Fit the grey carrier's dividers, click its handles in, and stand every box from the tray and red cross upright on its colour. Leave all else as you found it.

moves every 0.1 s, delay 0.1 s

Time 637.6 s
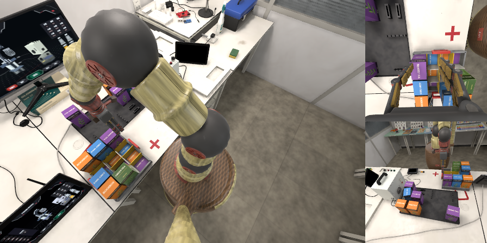C563 R409676337500600498580499440074e479536304

R484498571
R484497571
R484498571
R484498571
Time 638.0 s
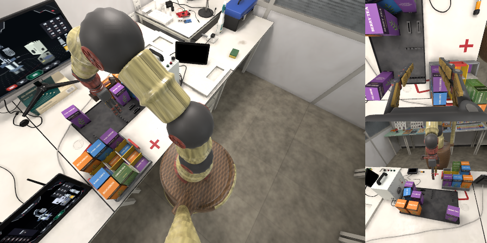C563 R401676369500600498580499440074e468545322

R484499571
R484500571
R484503570
R486507566
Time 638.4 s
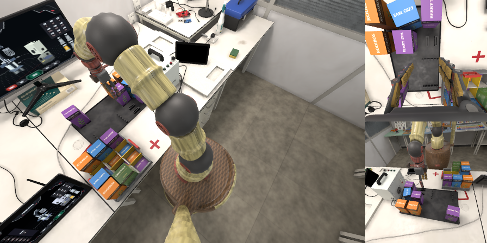C563 R395675393501600498580498440074e462554334

R490516548502500501500
R495523527
R499518509
hold
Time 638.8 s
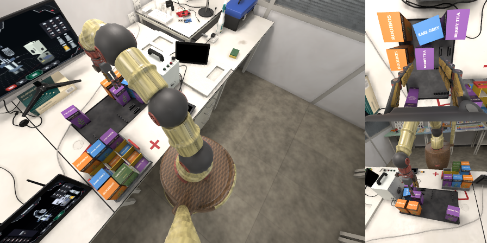C563 R390682413500600499580499440074e457566345

hold
hold
hold
hold
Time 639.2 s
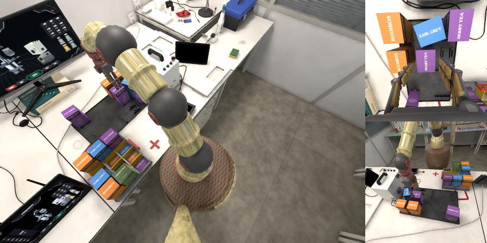C563 R390683414500600500580500440074e456567347

R500499498
R500499498
R500499498
hold
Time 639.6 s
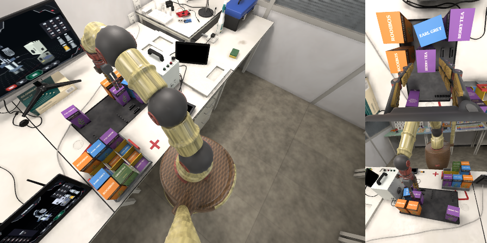C563 R390684414500600500580500440074e456567346

hold
hold
R500509498
R500520498
R500528498
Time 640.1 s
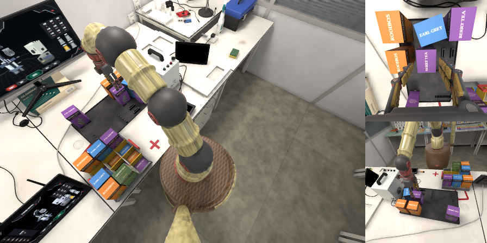C563 R389687414500600500580500440074e456568347

R500527500
R501524499
R502520498
R501510499
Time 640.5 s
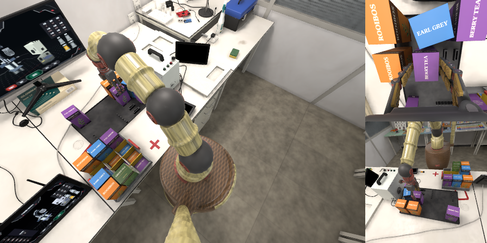C563 R389698413500600500580500440074e453574349

hold
R500498499
hold
hold
hold
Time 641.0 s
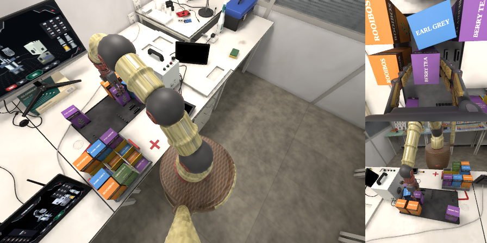C563 R389700413500600500580500440074e453575350

R501497499
hold
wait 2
R501498499500501500486
hold
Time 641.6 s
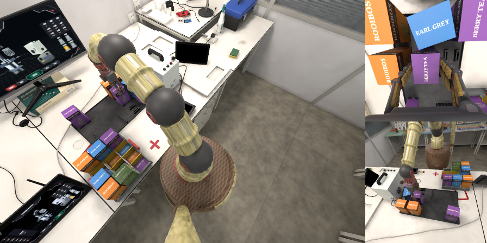C563 R389700413500600500580500440074e453575350

hold
hold
hold
hold
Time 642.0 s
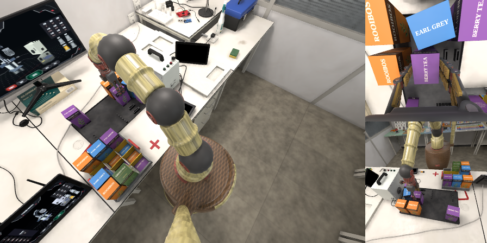C563 R389700413500600500579500439065e453575350

hold
hold
R501483499
R501466499
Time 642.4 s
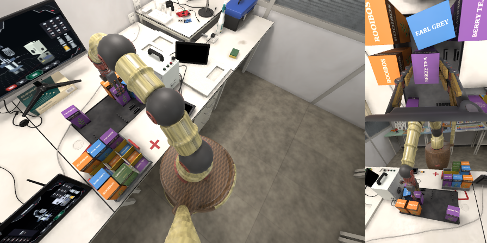C563 R390700413500600500580500439064e453575350

R500445499
R501436498
R500429499
R501430497
